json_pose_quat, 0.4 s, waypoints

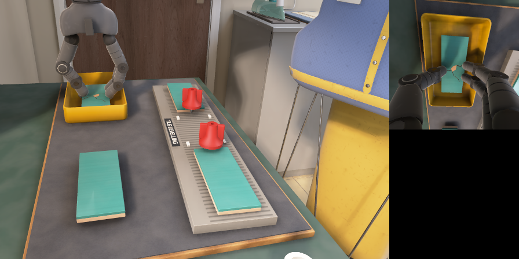R 675 -310 48, -1 1 -100, -91 41 2, 34, tips 0 -28 176, 15 28 178, -15 28 178. Camera 967 361 318, -58 -67 -46, -77 63 5
{"arm": {"position": [0.675, -0.310, 0.048], "rotation": [0.003, 0.543, -0.840, -0.009], "gripper": 0.034, "thumb": [0.000, -0.028, 0.176], "index": [0.015, 0.028, 0.178], "middle": [-0.015, 0.028, 0.178]}}

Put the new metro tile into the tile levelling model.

{"arm": {"position": [0.676, -0.310, 0.048], "gripper": 0.043, "thumb": [0.000, -0.034, 0.176], "index": [0.015, 0.031, 0.178], "middle": [-0.015, 0.031, 0.178]}}
